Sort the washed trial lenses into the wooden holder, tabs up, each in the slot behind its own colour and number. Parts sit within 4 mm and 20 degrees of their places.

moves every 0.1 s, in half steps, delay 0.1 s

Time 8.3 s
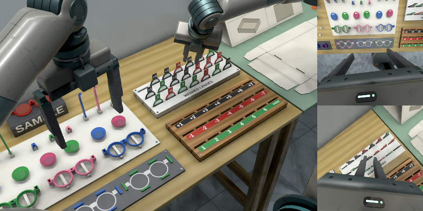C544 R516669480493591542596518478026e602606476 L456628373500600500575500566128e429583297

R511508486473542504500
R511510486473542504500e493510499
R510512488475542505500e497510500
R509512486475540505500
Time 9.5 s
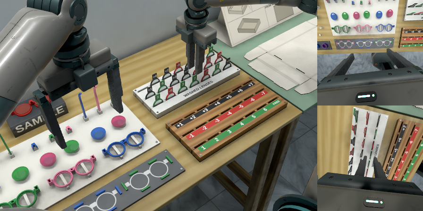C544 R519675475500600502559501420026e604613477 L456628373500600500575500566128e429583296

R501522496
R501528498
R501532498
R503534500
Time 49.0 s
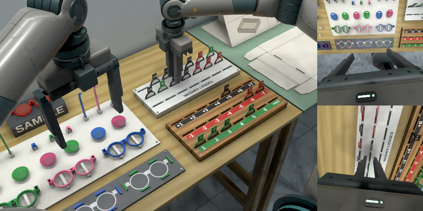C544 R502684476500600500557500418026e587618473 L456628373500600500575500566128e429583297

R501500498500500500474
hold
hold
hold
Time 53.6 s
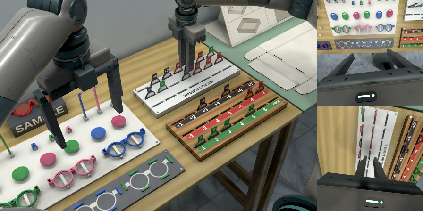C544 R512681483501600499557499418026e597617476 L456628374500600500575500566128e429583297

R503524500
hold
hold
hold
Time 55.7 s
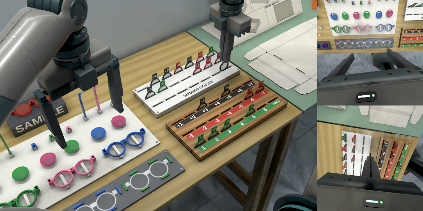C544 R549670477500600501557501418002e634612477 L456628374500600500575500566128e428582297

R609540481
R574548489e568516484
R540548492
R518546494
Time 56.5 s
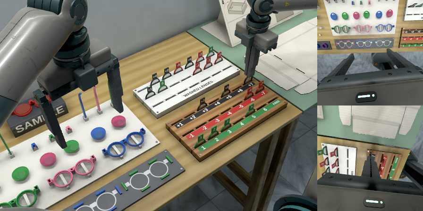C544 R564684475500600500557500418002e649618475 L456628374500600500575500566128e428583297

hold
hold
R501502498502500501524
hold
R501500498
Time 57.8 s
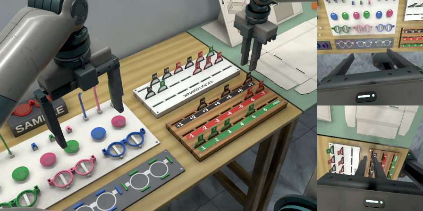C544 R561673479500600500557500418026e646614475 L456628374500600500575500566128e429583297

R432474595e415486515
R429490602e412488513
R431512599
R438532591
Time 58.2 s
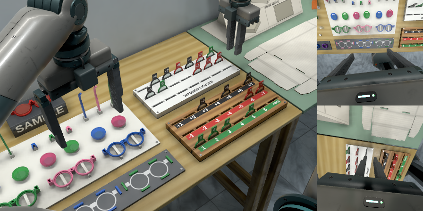C544 R549671495500600499557499418026e632612478 L456628374500600499575501566128e428583297

R452554567
R471568541
R488568518
R498556506
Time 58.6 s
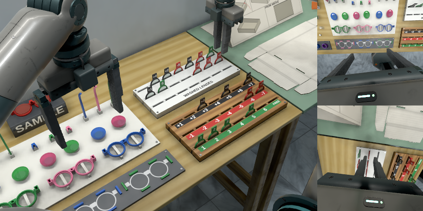C544 R543680504500600499557499418026e624616478 L456628374500600500575500566128e429583297

R502534501
hold
R501504498
hold
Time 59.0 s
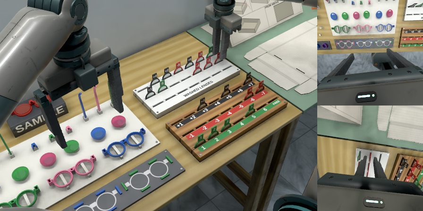C544 R543685505500600500557500418026e624618478 L456628374500600500575500566128e429583297

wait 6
R500498497500500500474
hold
hold
hold
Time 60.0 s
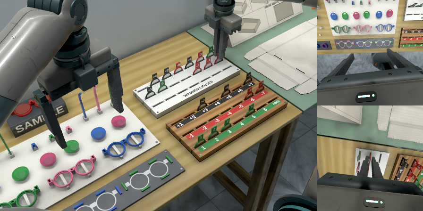C544 R543685505500600500557500418002e624618478 L456628374500600500575500566128e429583297

R501484498
R503462497
R499432492
R498406480
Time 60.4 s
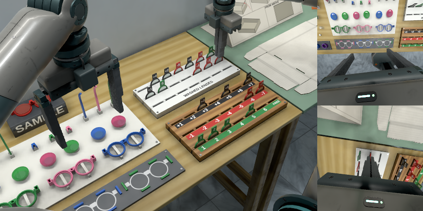C544 R543680504500600500557500418002e625616478 L456628374500600499575500566128e429583297

R493404452
R486424416
R482456387
R479484368
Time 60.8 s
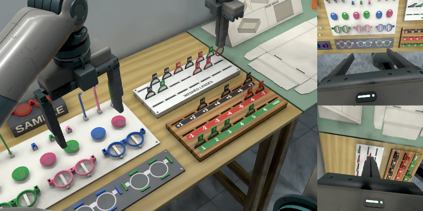C544 R541667494500600501557501418002e624611478 L456628374500600500575500566128e429583297

R478502363e482498500
R478510360e472496500
R477514359e466502500
R475516357e456504500
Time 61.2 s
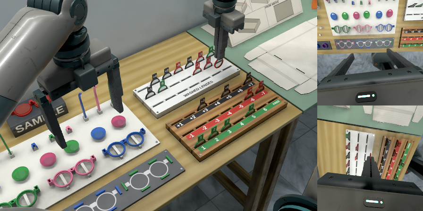C544 R538668474500600501557501418002e621610478 L456628374500600499575500566128e429583297

R477516359
R477516359
R479520366
R480526374
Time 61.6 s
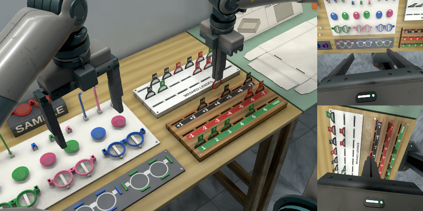C544 R533671451500600501557500418002e612611478 L456628374500600499575500566128e429583297

R485536399
R491542433
R497546463
R500542484
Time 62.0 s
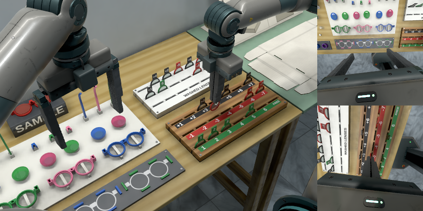C544 R531677436500600500557500418002e604615477 L456628373500600500575500566128e429583297

R502538494
R503534497
R501526498
hold
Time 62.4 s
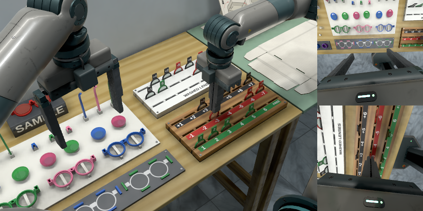C544 R530683435500600500557500418002e604618477 L456628374500600500575500566128e429583297

hold
hold
hold
R503500500500500500524
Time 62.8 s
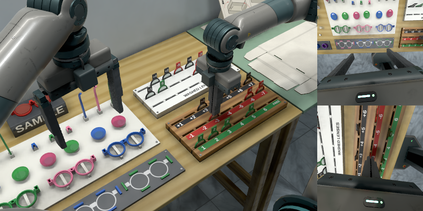C544 R530685435500600500557500418004e604619477 L456628374500600500575500566128e429583297

hold
hold
hold
R500486500
R500466500
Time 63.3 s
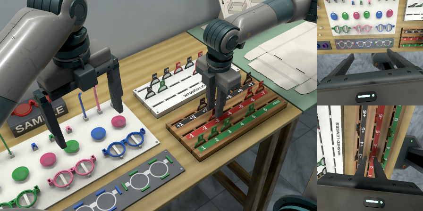C544 R531685435500600500557500418026e604619477 L456628374500600500575500566128e429583297

R487446510
R468432526e478454495
R445436548e465456492
R424452567e458470491
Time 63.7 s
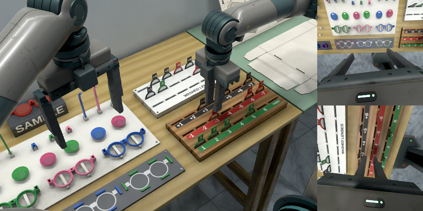C544 R527677437500600500557500418026e602613477 L456628373500600500575500566128e429583297

R411470577
R403482583
R402486585
R400488586
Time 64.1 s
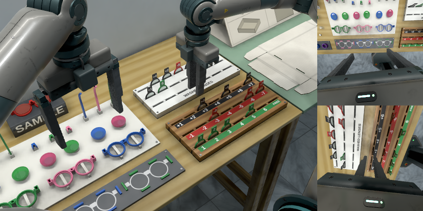C544 R513672450501600499557499418026e592611474 L456628374500600500575500566128e428582297

R403498586
R406514583
R423536568
R448560548
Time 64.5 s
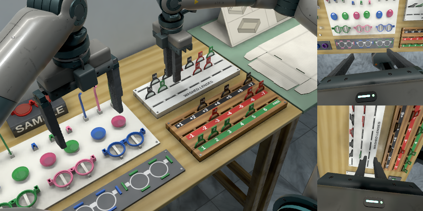C544 R497672464501600499557499418026e580612470 L456628373500600500575500566128e428582297

R473570527
R490566512
R497546503
hold
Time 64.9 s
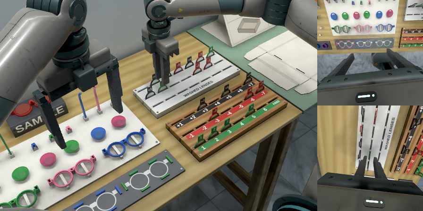C544 R492682469501600499557499418026e577617469 L456628374500600500575500566128e428582297

R501508498
hold
hold
hold
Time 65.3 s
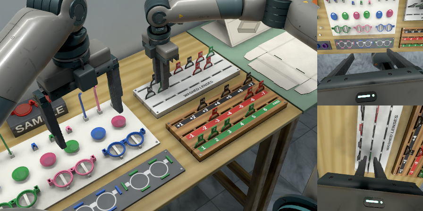C544 R491685469500600500557500418026e577618469 L456628373500600500575500566128e428582296

hold
R503498500
hold
R504498501
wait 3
R501498498500500500474
hold
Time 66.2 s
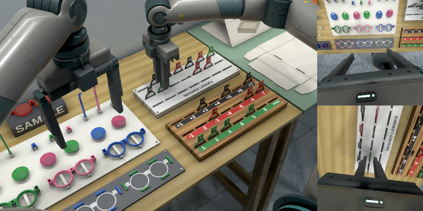C544 R492685469500600500557500418022e577618469 L456628373500600500575500566128e428582297

hold
hold
R503494500
R503476500
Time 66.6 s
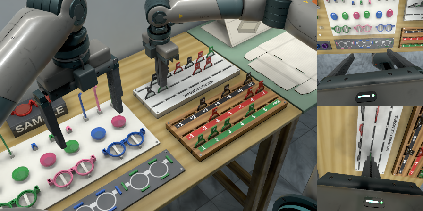C544 R492685469500600500557500418002e577618469 L456628373500600500575500566128e428582297

R504452498
R514420496
R529400490
R562410481
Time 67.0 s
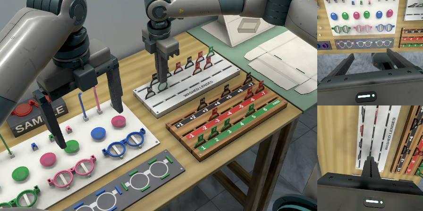C544 R493674468500600500557500418002e579612470 L456628374500600500575500566128e428582297

R594436471
R620468464
R631492461
R637506460e619504528
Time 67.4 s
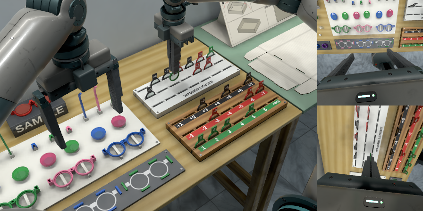C544 R509666463499600501557501418002e594609475 L456628373500600500575500566128e428582296

R637512460
R638514458
R637514457
R637514457
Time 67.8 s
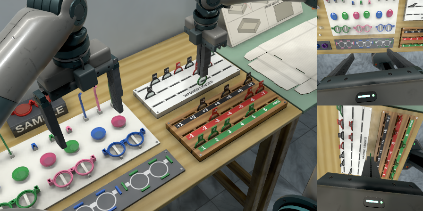C544 R531668457499600501557501418002e614610478 L456628374500600500575500566128e429583297

R637514457
R637516457
R634518457
R627522460e614508485
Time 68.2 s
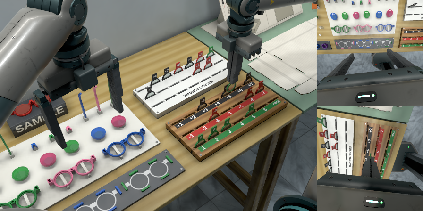C544 R553671450499600501557501418002e633612477 L456628374500600500575500566128e429583297

R612528465
R581538474
R551544482
R523544491
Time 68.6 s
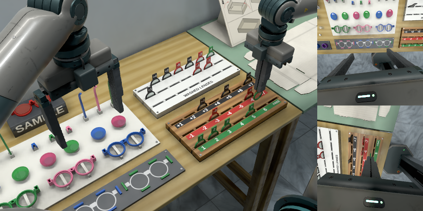C544 R567676446500600500557500418002e648614475 L456628374500600500575500566128e429583297

R509540495
R503536497
R503530497
R501520498
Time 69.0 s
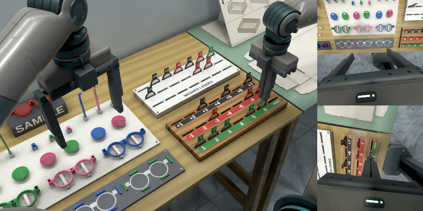C544 R569682445500600500557500418002e649618475 L456628374500600499575500566128e429583297

R501510498
hold
hold
R501500498500500500524
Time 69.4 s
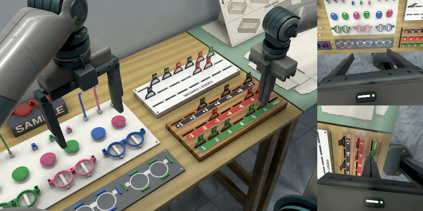C544 R569684445500600500557500418002e649618475 L456628374500600500575500566128e429583297

hold
hold
hold
R501494498
R500476500
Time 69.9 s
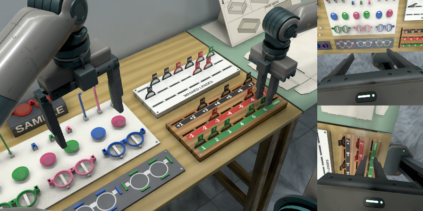C544 R569685445500600500557500418026e649619475 L456628374500600500575500566128e429583297

R497454503
R482436524
R465430546
R446444575
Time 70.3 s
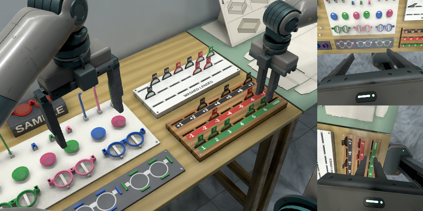C544 R567676449500600500557500418026e647615475 L456628374500600500575500566128e429583297

R434466593e453480510
R427482603e444488511
R425488609
R424490608
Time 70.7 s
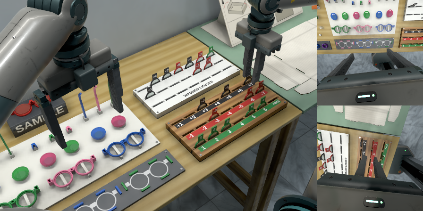C544 R556672465500600499557499418026e639612477 L456628374500600500575500566128e429583297

R422492610
R422492610
R424496611
R426506608
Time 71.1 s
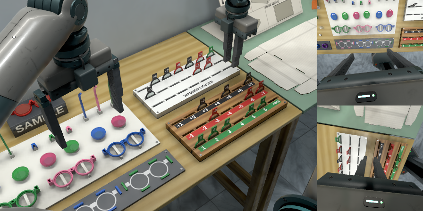C544 R544670481500600499557499418026e627612478 L456628374500600500575500566128e429583297

R431524599
R450548573
R470570545e462528499
R488570521
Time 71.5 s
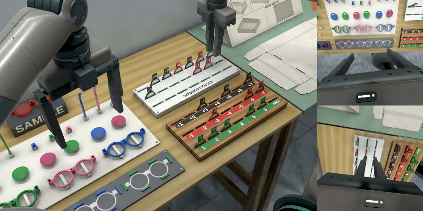C544 R534675496501600498557498418026e616615478 L456628374500600500575500566128e429583297

R496560507
R499536502
hold
hold
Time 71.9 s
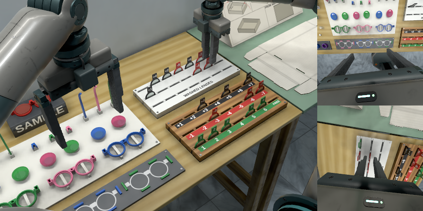C544 R533684498500600500557499418026e616618478 L456628374500600500575500566128e428583297

hold
hold
R503498497500500500474
hold
hold
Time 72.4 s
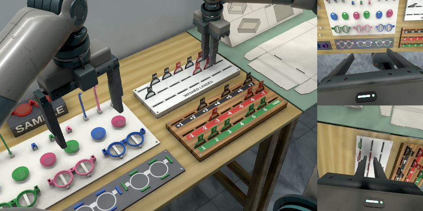C544 R533685498500600500557500418002e616618478 L456628374500600500575500566128e428583297

hold
R501494498
R501476498
R501450496
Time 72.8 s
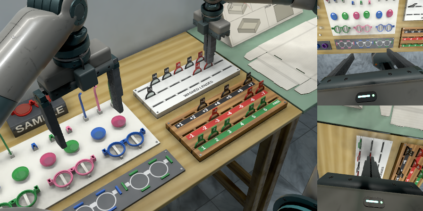C544 R533683498500600500557500418002e616618478 L456628374500600499575500566128e428583297

R497418487
R493398471
R484406438
R472430405
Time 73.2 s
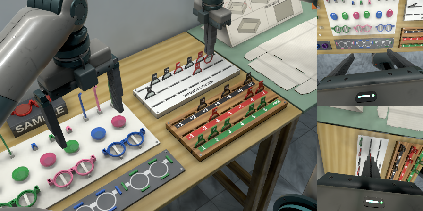C544 R531668492500600500557500418002e615612478 L456628374500600500575500566128e428583297

R466464381
R463486369
R462500364e453496495
R463504363
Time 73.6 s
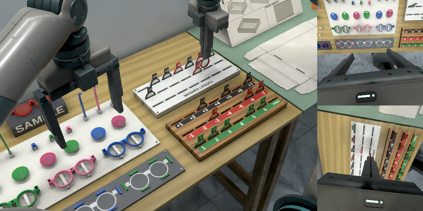C544 R526666474500600501557500418002e610610478 L456628374500600499575500566128e429583297

R463504363
R463506363
R463506363
R463506363
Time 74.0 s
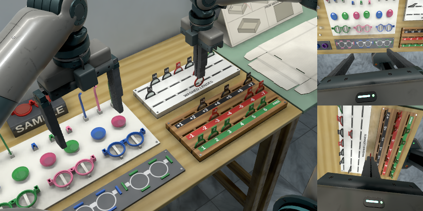C544 R518667449500600500557500418002e600609476 L456628374500600500575500566128e429583297

R463508363
R463514366
R467530377e418508474
R473544397e429518475
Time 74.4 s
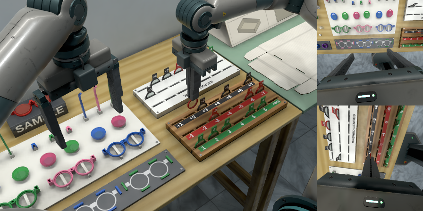C544 R512669430501600500557500418002e585609472 L456628373500600500575500566128e429583297

R482554431e450526482
R491556461e474536491
R499550486e487536497
R502544494
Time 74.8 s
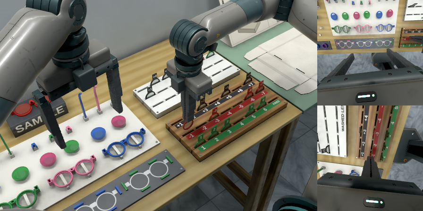C544 R510680421501600500557499418002e579614470 L456628373500600500575500566128e429583297

R503536500
R503532500502500501500
R503520500
hold
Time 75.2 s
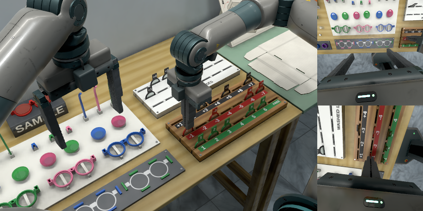C544 R510684421500600500557500418002e579618470 L456628373500600500575500566128e428582297

R503502500
hold
hold
R503500500500500500524
hold
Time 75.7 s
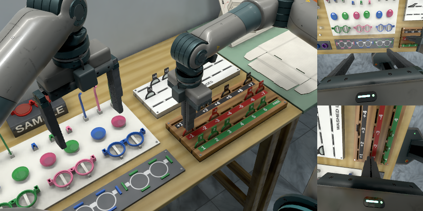C544 R510685421500600500557500418006e579618470 L456628373500600500575500566128e428582297

hold
hold
R501486498
R500466500
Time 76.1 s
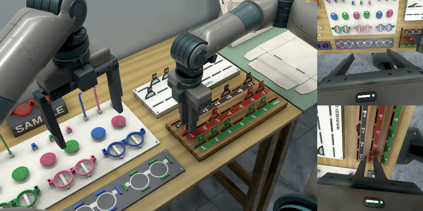C544 R510684421500600500557500418026e579618470 L456628373500600500575500566128e428582297

R494442511
R483422527
R465424552
R448442576
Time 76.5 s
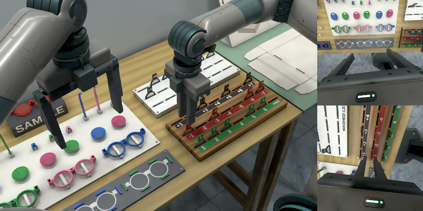C544 R506673426500600500557500418026e579612470 L456628373500600500575500566128e428582297

R435466594
R429484605
R428492609
R425496609
